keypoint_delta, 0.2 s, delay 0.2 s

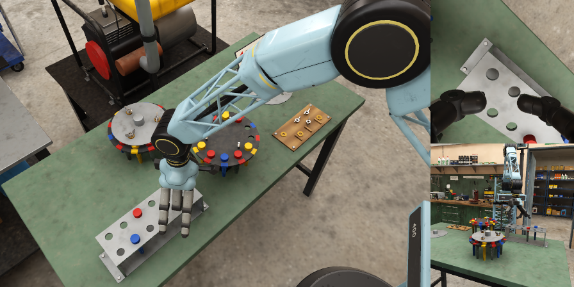R -93 868 466, 0 100 0, -15 0 -99, 36, tips 0 -31 158, 30 125 157, 0 28 160, -30 125 157. Base. Camera 1036, 0 80 59, 100 0 0

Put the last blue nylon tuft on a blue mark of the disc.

R436509441513501490485500508t500500500i500500500m500500500r500499501 B500500500
